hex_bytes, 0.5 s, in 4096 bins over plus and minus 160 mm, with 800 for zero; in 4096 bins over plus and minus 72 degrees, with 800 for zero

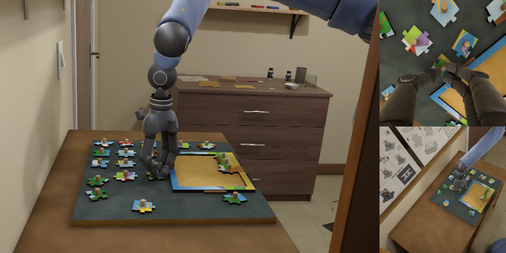R -57 462 1049, 0 100 0, 64 0 77, 5, tips 0 -14 177, 15 16 178, -15 10 178. Base. Camera 510, 2 30 95, 100 -7 0

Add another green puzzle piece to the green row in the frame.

7F48047A1800800800FE38008318038007E0804800828801800800800
